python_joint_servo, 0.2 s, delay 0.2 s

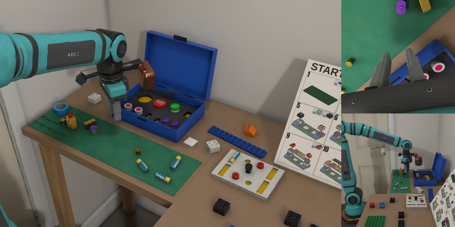R joints -8 -10 121 -1 69 39, 532 67 853, 0 -1 -100, 51 86 -1, 26. Camera -196 -624 1582, 67 45 -59, 56 -83 0
arm.servo_j([-0.145, -0.167, 2.108, -0.009, 1.199, 0.688])
arm.gripper.move(0.026)

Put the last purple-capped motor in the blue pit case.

arm.servo_j([-0.275, -0.218, 2.182, -0.002, 1.176, 1.054])
